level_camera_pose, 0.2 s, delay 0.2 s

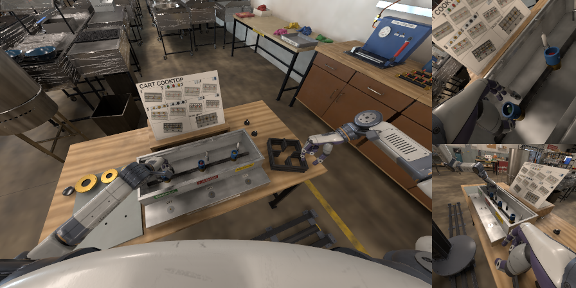R 389 513 317, -23 87 -44, -89 0 46, 17, tips 15 24 124, 15 70 125, 6 43 74, -10 40 66, -21 39 59. L -255 638 321, 0 100 2, -1 2 -100, 54, tips 15 -14 125, 24 -87 125, 7 -79 125, -10 -40 65, -21 -39 59. Base. Head 0 52. Camera 1525, 0 79 62, 100 0 0
R597628329477587456411500546017t500500500i500500500m500500500r500500500l500500500 L436659330500600502499502400054t500500500i500500500m500500500r500500500l500500500 B500500500 E500500

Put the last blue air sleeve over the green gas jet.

Ri500499500 L427644334500600502501502400092t500524499i500486500m500476500r500500501l500500501
